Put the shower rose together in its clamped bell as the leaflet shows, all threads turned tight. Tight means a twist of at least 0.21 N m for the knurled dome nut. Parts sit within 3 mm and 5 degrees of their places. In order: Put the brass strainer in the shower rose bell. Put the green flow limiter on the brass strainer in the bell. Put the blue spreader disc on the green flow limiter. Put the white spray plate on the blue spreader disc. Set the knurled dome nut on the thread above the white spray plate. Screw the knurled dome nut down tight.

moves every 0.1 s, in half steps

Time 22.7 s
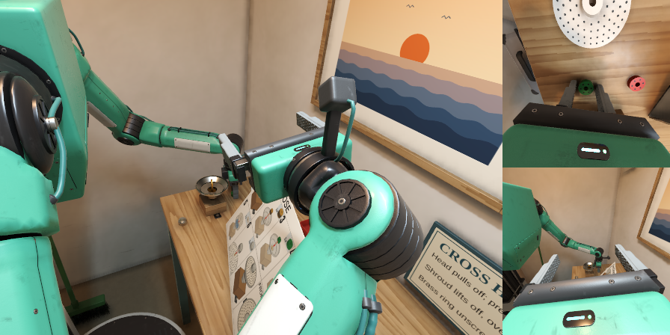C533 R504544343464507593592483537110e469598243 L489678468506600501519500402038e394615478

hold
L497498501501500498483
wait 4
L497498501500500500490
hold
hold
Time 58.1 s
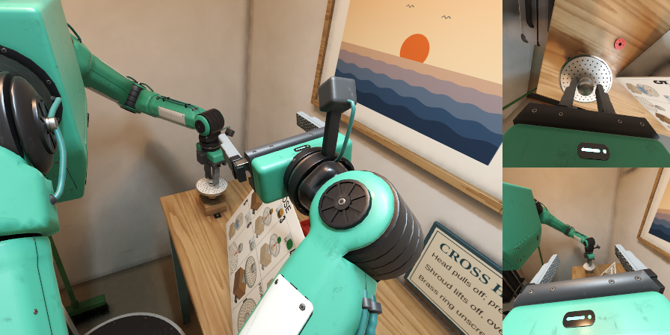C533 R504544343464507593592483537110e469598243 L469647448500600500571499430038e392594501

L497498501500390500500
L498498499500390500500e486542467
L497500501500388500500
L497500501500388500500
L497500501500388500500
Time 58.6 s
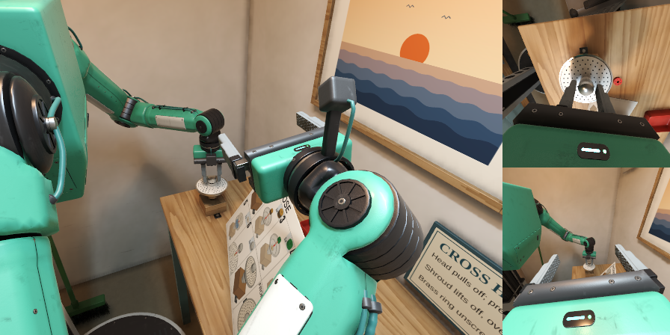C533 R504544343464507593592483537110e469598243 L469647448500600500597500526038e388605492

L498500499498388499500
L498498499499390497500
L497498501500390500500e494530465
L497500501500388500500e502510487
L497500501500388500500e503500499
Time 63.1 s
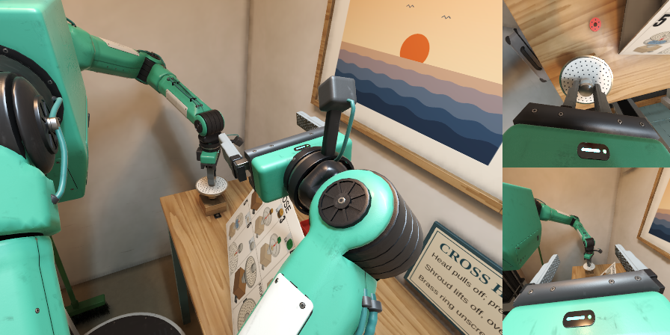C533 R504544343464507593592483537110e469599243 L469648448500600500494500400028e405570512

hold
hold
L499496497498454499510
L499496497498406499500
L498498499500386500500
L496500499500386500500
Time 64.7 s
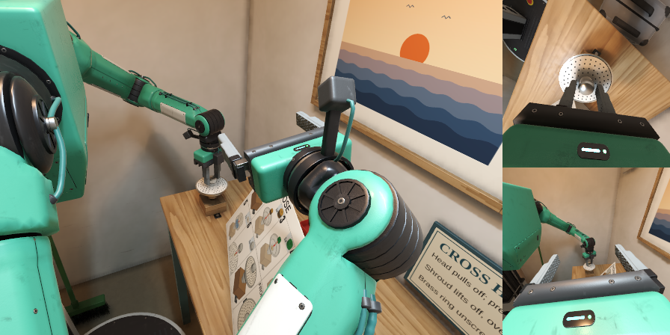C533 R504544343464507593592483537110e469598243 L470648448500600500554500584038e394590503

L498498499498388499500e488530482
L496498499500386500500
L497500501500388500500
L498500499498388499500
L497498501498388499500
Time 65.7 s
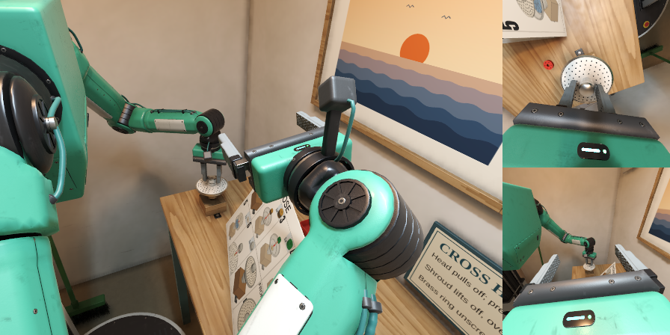C533 R504544343464507593592483537110e469598243 L470648448500600500400500505038e386610486

L497500501501480498500
L498498499500564500500
L498498499500606500500
L500498500500614500500e517452550
L500498500501614498500
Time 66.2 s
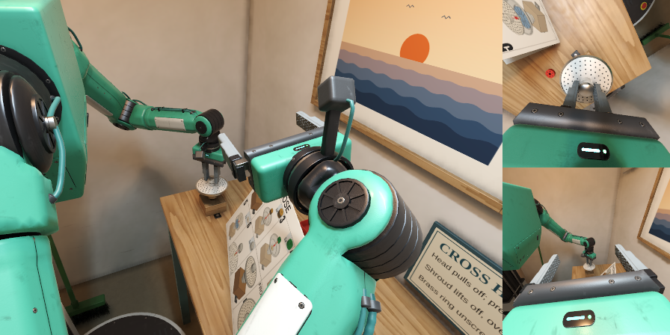C533 R503544343464507593592483537110e469598243 L469648448500600500412500548029e388605492

L500498500501612498490
L500498500502612501500
L500498500500614500500
L501498498501614498500
L501498498501614498500
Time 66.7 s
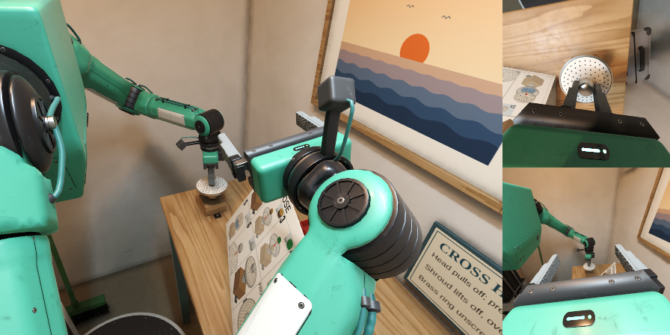C533 R503544343464507593592483537110e469598243 L469648448500600500497500600028e392595500

L501498498501612498500
L501498498503614499500
L501498498503614499500e525462521
L502498497500614500500
L502498497500614500500
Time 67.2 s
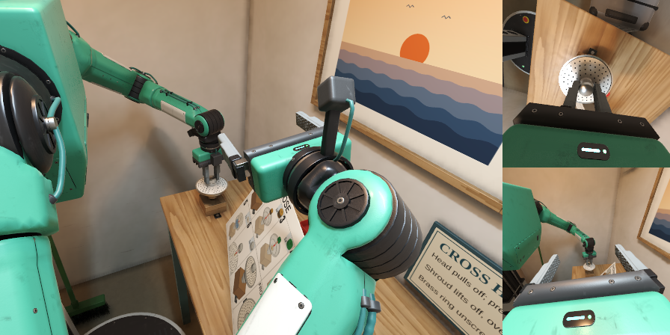C533 R503544343464507593592483537110e469599243 L469648448500600500579500561028e396585506

L499498497501614498500
L499498497501612498500
L499498497501612498500
L499498497501612498500
L499498497501614498500
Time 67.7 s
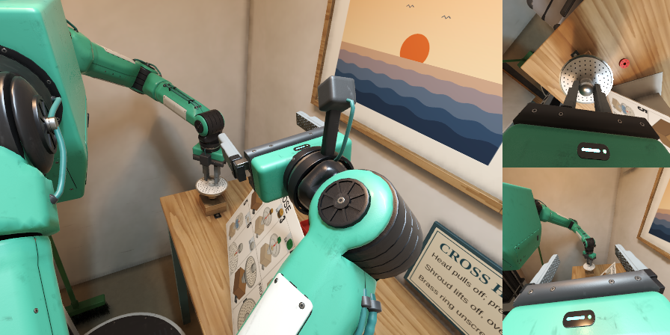C533 R504544343464507593592483537110e469599243 L469648448500600500592500462028e400578509

L499498497500614500500
L499498497500614500500
L499498497501614498500e522466507
L499498497501606498500
L499498497500566500500
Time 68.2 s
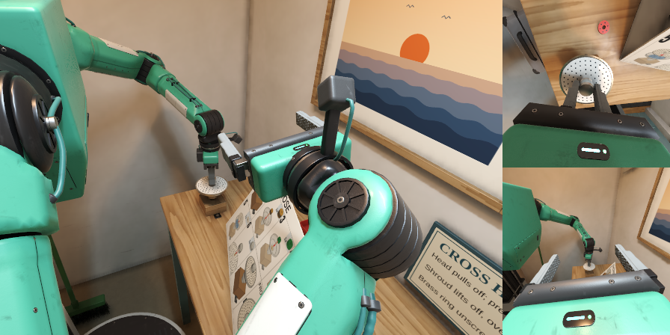C533 R503544343464507593592483537110e469598243 L469648448500600500505500400028e404570512

L499498497500526500500
hold
hold
L498498499500500500500
hold
hold
hold
L498498499500500500500
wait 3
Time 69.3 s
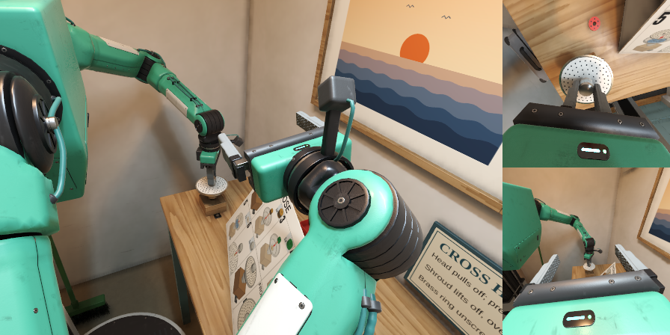C533 R503544343464507593592483537110e469598243 L469648448500600499493499400028e405569512

L498498499500492500510
L498498499500452500500
L498498499500410500500
L498498499500390500500
L498498499500386500500
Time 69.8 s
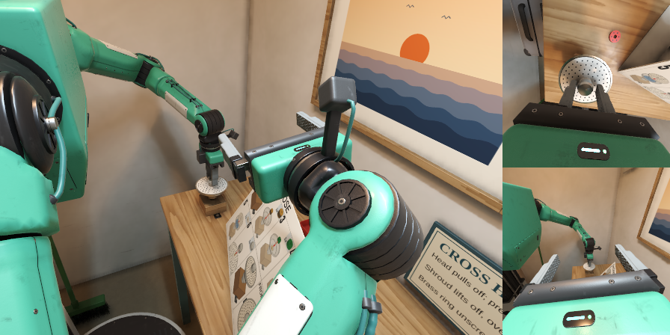C533 R504544343464507593592483537110e469598243 L469648448500600500546500411038e403573511

L497500501500386500500
L497500501500388500500
L497500501499388497500
L498498499499388497500
L497498501500388500500
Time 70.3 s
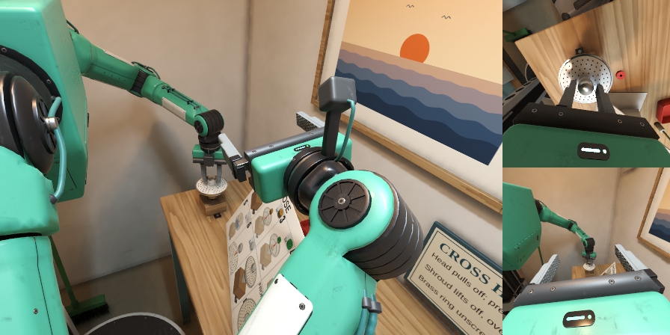C533 R504544343464507593592483537110e469598243 L469648448501600500600499506038e398581508

L497498501499388502500e492526487
L497500501498386499500
L499500502498386499500
L497500501500388500500
L498498499500388500500
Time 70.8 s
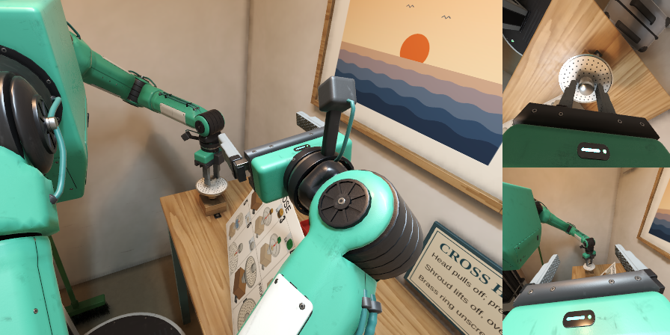C533 R504544343464507593592483537110e469598243 L469648448500600500544500590038e394589504

L498498499498388499500
L497500501498388499500
L497500501500388500500e488532478
L497498501500386500500
L497498501500386500500
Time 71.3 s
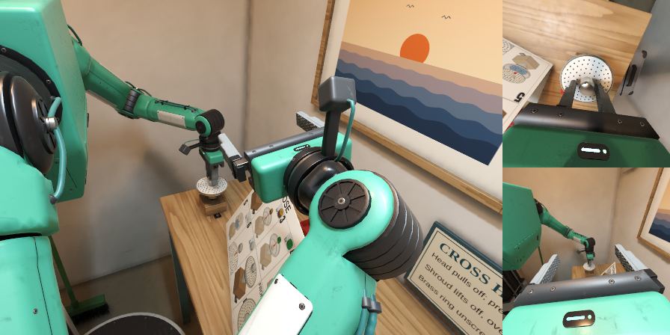C533 R504544343464507593592483537110e469598243 L470648448500600500453500588038e391599497

L498500499498388499500
L498500499498388499500
L497500501500388500500
L497498501500388500500e490538457
L497498501501404498484
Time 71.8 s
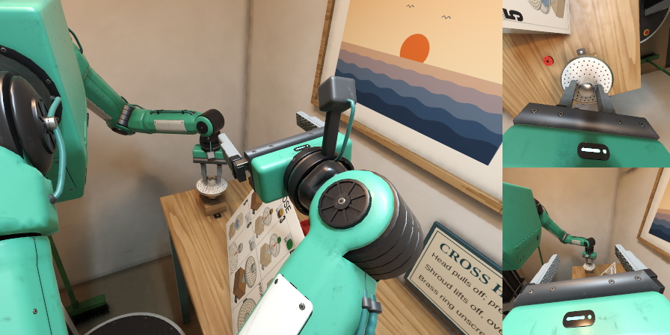C533 R504544343464507593592483537110e469598243 L470648448500600500400500495038e386610487

L497500501501480498500
L497500501500564500500
L499498502500604500500
L499498502500614500500
L500498500503614499500e521454545
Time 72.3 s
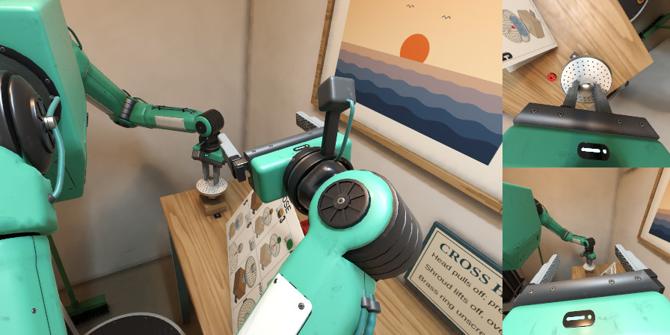C533 R503544343464507593592483537110e469598243 L469648448500600499417500556029e388605492

L502498501503614499490
L502498501501614498500
L502498501500612500500
L503498499501614498500
L503498499501614498500
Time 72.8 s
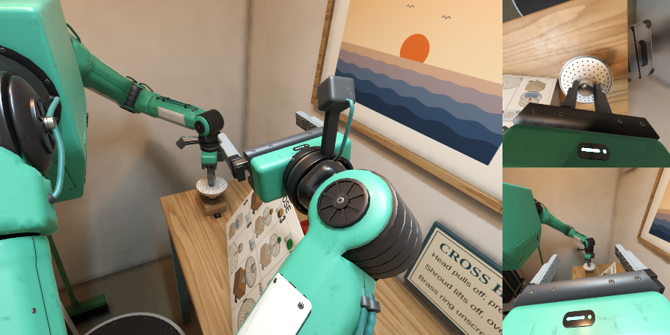C533 R503544343464507593592483537110e469598243 L469648448500600500507500600029e392594501

L503498499501614498500
L502498497501614498500
L502498497503614499500
L502498497501616498500e524462518
L502498497501616498500
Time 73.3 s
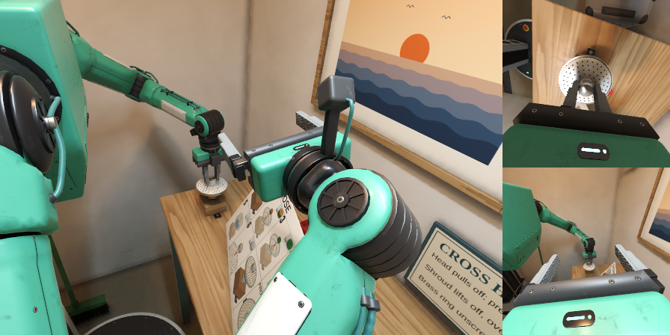C533 R503544343464507593592483537110e469598243 L469648449500600500590500543029e396585506

L501498496501614498500
L501498496501612498500
L501498496500614500500
L501498496500614500500
L501498496500614500500
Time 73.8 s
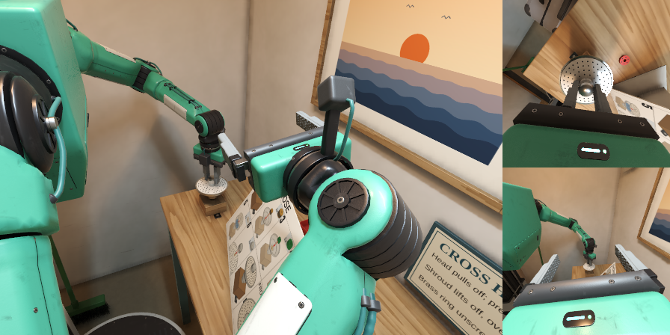C533 R503544343464507593592483537110e469598243 L469648449500600500583500444029e400577509

L499498494500614500500
L499498494500614500500
L498498496500616500500
L498498496500608500500e520468506
L498498496500568500500
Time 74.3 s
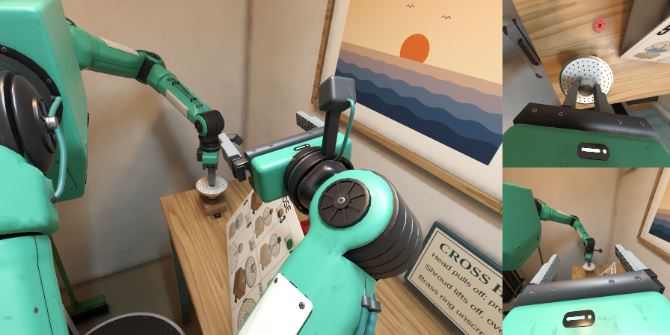C533 R504544343464507593592483537110e469598243 L469648448500600499498499400029e404570511

L499498497501524498500
hold
hold
L499498497500452500510
L498498496500406500509
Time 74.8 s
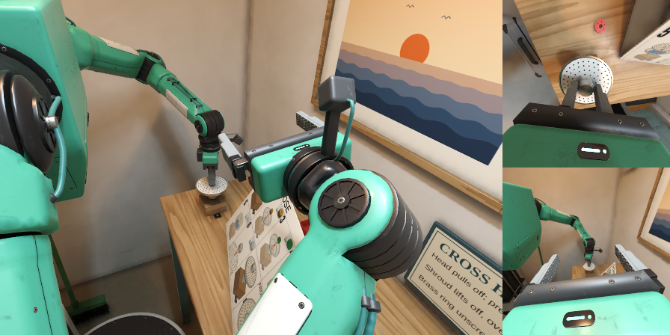C533 R504544343464507593592483537110e469598243 L470648448500600500516500401039e405570511

L497498498500388500500
L497498501498386499500
L499498502498388499500
L497500501500388500500
L497500501500388500500
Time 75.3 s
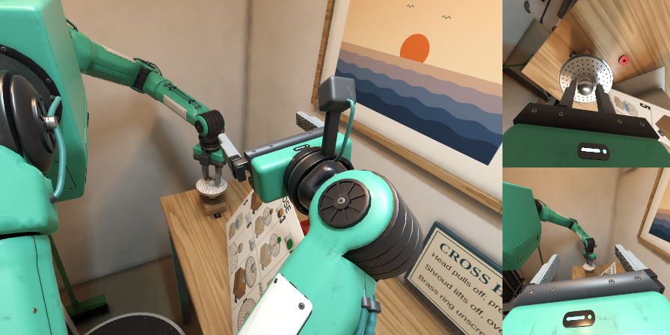C533 R503544343464507593592483537110e469598243 L469648448500600500594500465038e400578509

L497498501500388500500
L497498501498388499500e488526490
L498500499498388499500
L497500501500386500500
L497498501500386500500
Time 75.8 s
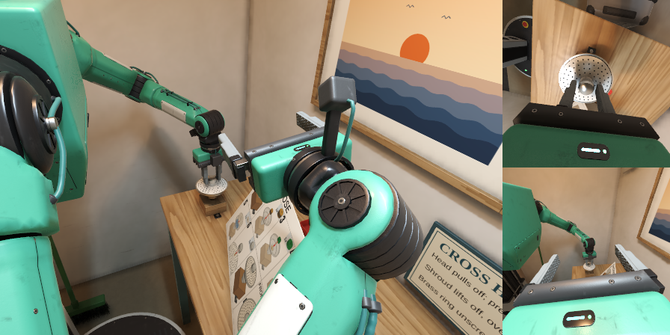C533 R504544343464507593592483537110e469598243 L470648448500600500577500564038e396585506

L497498501498388499500
L498500499498388499500
L497500501500388500500e489530481
L497500501500386500500
L497498501500388500500
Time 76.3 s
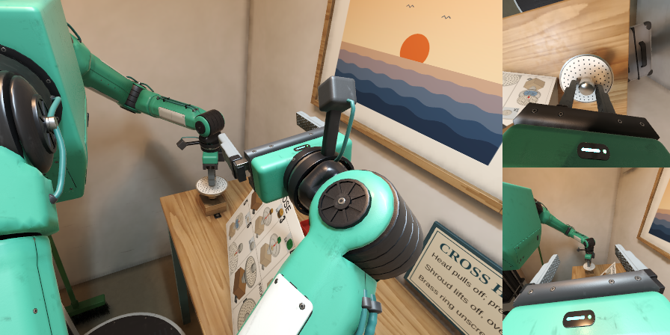C533 R504544343464507593592483537110e469598243 L470648448500600500493500600038e392594501

L498500499498388499500
L498498499498388499500
L497500501500388500500
L497500501500386500500e489538466
L497500501500388500500
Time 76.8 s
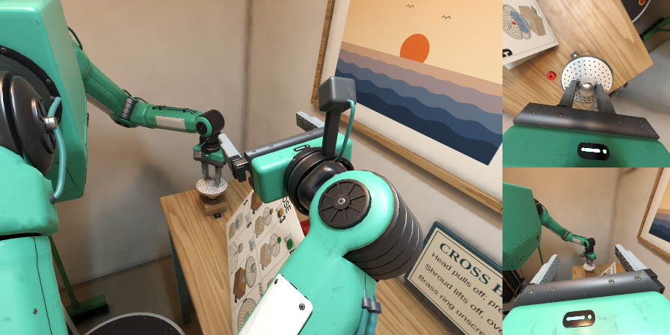C533 R504544343464507593592483537110e469598243 L470648448500600500406500535038e388605492

L497498501498388499500
L497498501501402498485
L497498501501480498500
L498498499501566498500
L498498499500606500500e519454548
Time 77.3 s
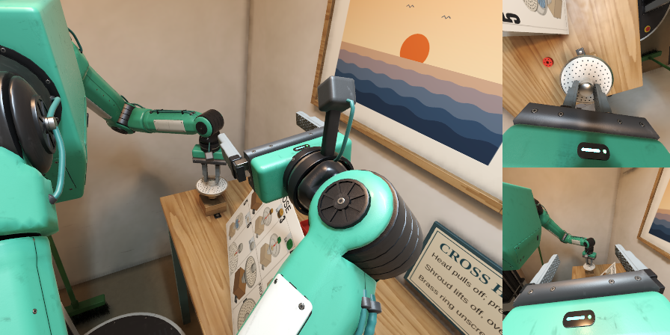C533 R503544343464507593592483537110e469598243 L469648448500600500402500518029e386609488

L498498499500612500500
L500498500500614500490
L500498500503614499500
L500498500503612499500
L501498498502612501500
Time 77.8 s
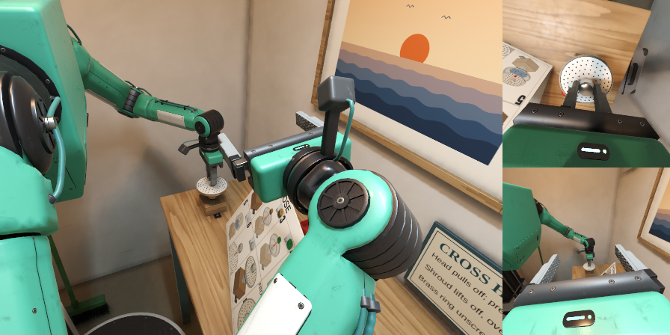C533 R503544343464507593592483537110e469598243 L469648448500600500467500594029e390598498

L501498498502612501500
L501498498501612498500e521460526
L501498498501612498500
L501498498501614498500
L501498498501614498500
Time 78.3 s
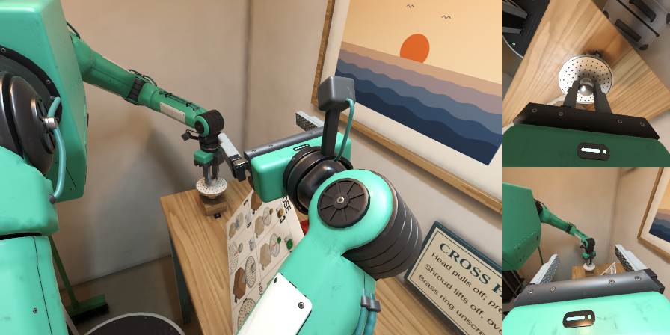C533 R503544343464507593592483537110e469599243 L469648448500600499565500576029e395588505

L501498498503612499500
L501498498503614499500
L499498497501612498500
L499498497501612498500
L499498497501614498500
